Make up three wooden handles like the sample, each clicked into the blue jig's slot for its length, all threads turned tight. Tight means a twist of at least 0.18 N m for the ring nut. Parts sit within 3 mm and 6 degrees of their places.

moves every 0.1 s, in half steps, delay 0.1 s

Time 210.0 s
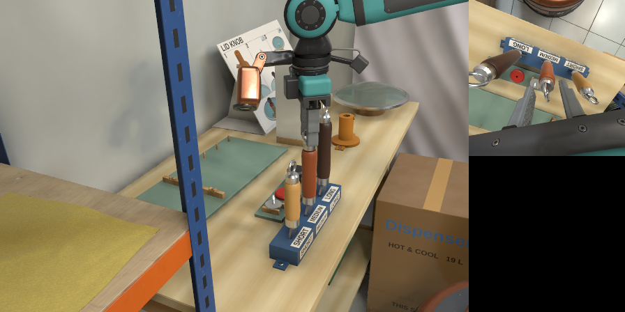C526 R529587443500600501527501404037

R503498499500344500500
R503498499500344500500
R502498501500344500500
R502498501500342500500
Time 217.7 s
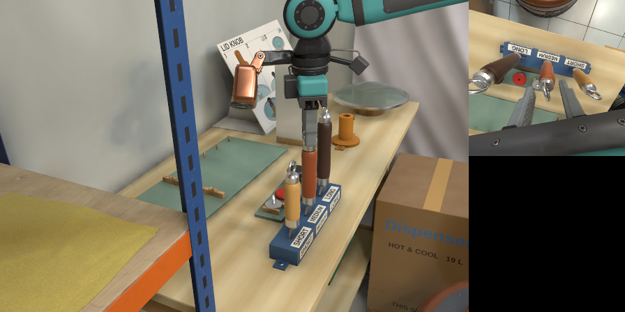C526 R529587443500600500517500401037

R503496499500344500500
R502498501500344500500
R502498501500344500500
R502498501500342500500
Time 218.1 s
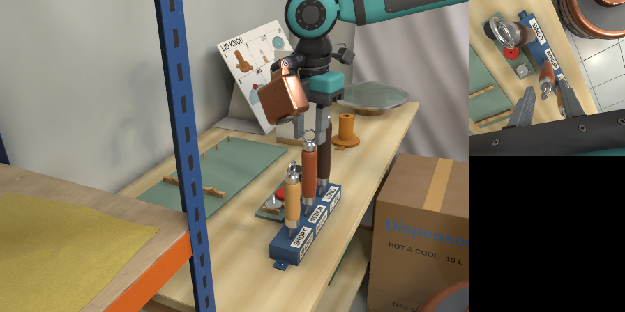C526 R529587443500600500584501446037

R503498499501342498500
R503498499501342498500
R503498499501342498500
R503498499500342500500
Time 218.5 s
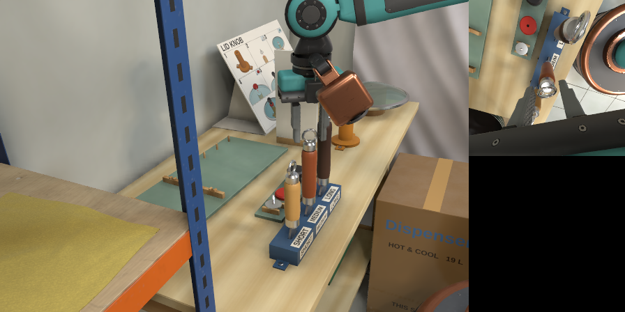C526 R529587443500600500599500516037

R502498501500342500500
R502498501500368500500
R500498500500412500500
hold
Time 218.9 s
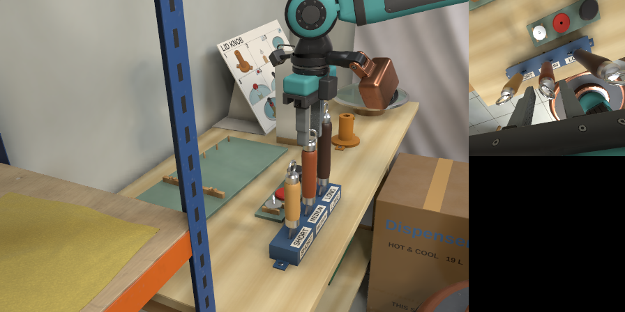C526 R529587443500600500549500587037

hold
R503498499502496501463
hold
hold
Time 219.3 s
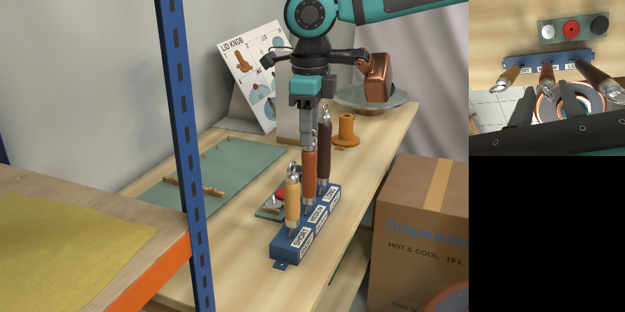C526 R529587443500600500538500592018

R503498499500500500500
hold
hold
R503498499500524500500
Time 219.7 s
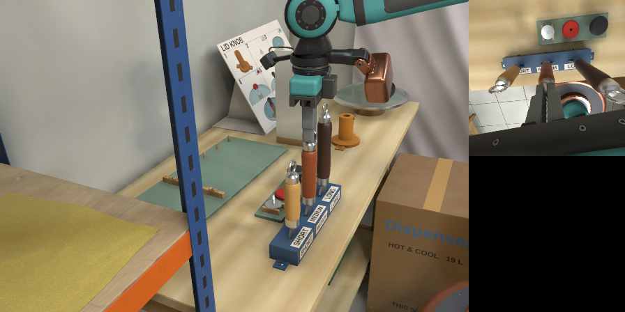C526 R529587443500600500538500592004

R503498499500570500500
R503498499500614500500
R503498499500642500500
R503496499498652499500
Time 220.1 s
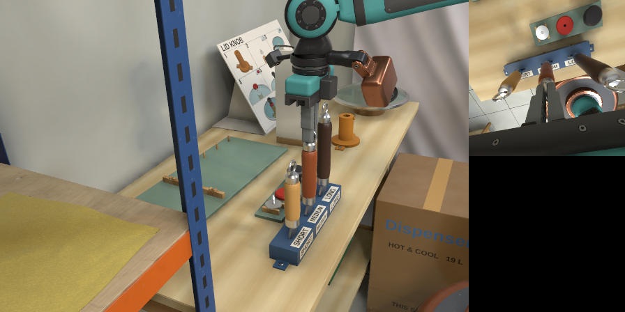C526 R529587443500600501568500573004

R501496498498656499500
R501496498499656502500
R501496498499656502500
R501496498499656502500
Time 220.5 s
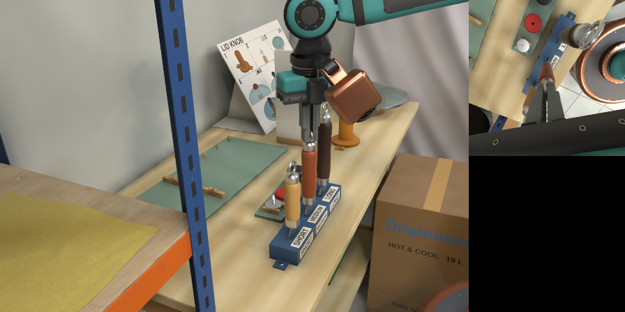C526 R529587443500600501600500500004

R501496498499658502500
R501496498499658502500
R501496498499658502500
R501496498499658502500
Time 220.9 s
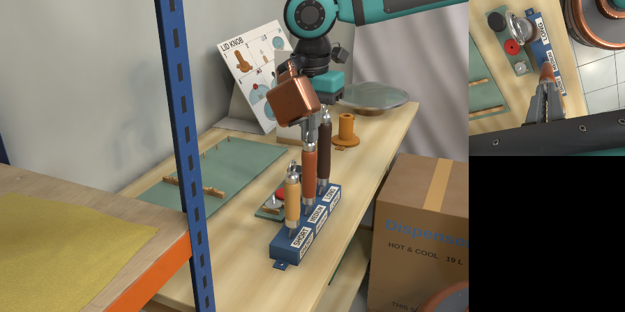C526 R529587443501600500574500433004

R501496498499658502500
R501496498499658502500
R501496498501658503500
R501496498501658503500
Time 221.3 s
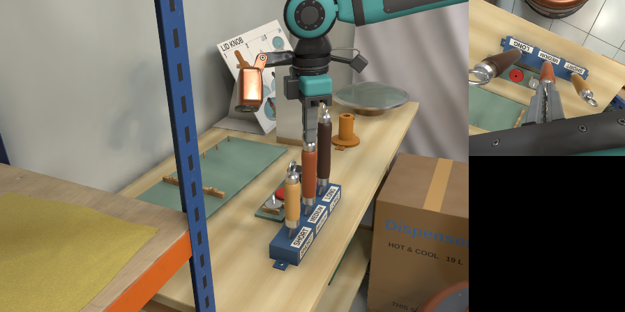C526 R529587443501600500490500401004

R501496498502658501500
R501496498502658501500
R500496500502658501500
R500496500502658501500
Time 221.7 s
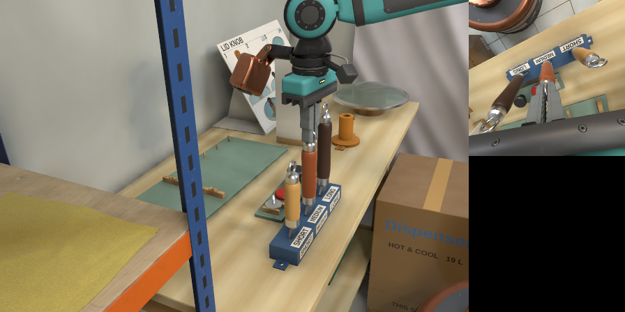C526 R529587443500600500419500441004

R500496500500658500500
R500496500502658501500
R501496498502658501500
R503496499502656501500
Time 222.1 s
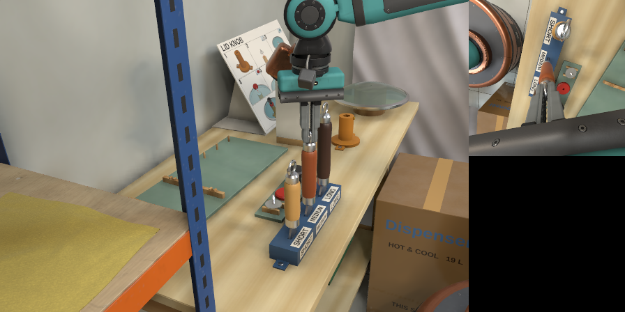C526 R529587443500600500400500510004

R503496499500656500500
R502496501500658500500
R502496501500658500500
R503496499500634500500
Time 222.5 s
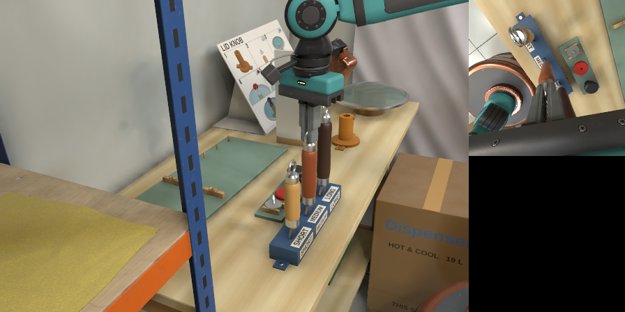C526 R529587443500600500440500580004

R503496499500588500500
hold
hold
hold
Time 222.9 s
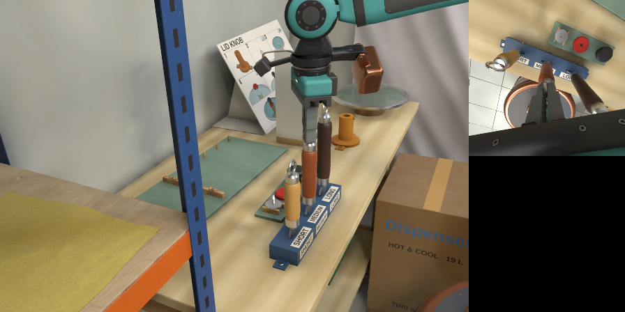C526 R529587443500600500494500600004

hold
hold
R503496499500500500533
hold
hold
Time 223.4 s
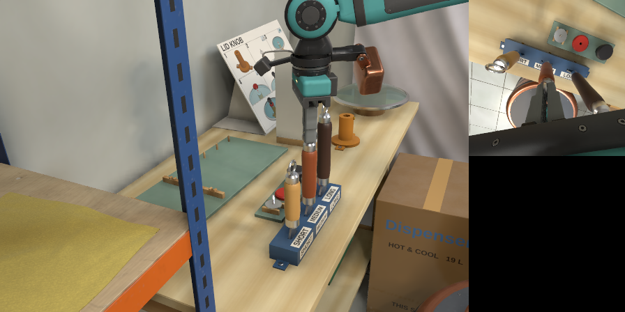C526 R529587443500600500495500600019

hold
hold
hold
R502498501500478500500
R502498501500436500500
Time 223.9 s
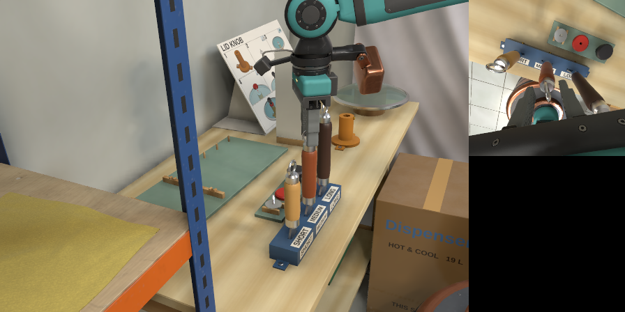C526 R529587443500600500495500600037

R502498501500396500500
R501498498500370500500
R501496498500360500500
R503496499500356500500
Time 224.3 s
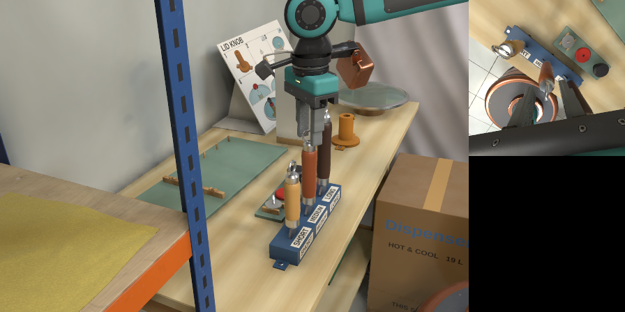C526 R529587443500600500455500589037

R503498499500354500500
R503498499502354501500
R503498499502354501500
R502498501501354503500
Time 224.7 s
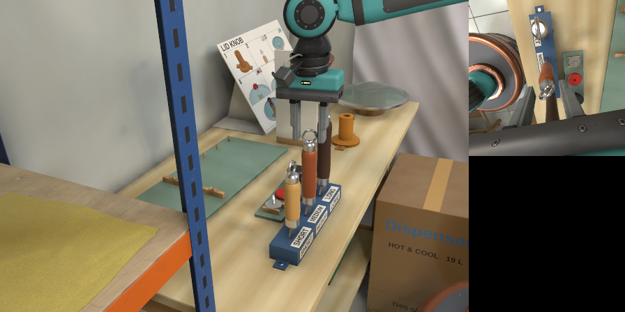C526 R529587443500600500403500524037

R502498501500354500500
R502498501500356500500
R503498499500356500500
R503498499500356500500
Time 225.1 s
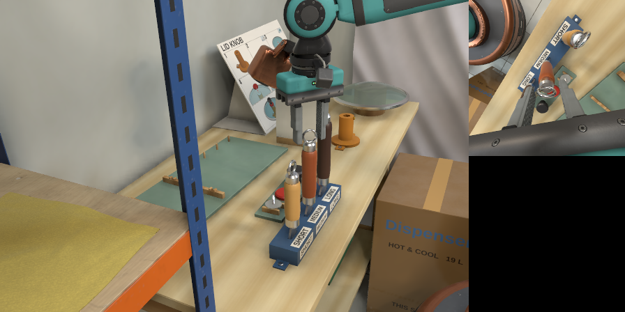C526 R529587443500600500414501450037

R503498499499378502500
R502498501499418502500
hold
hold
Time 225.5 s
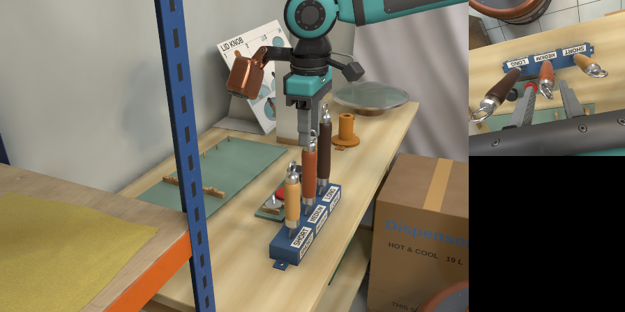C526 R529587443500600500455500410037

R503496499500496500463
hold
hold
R503498499
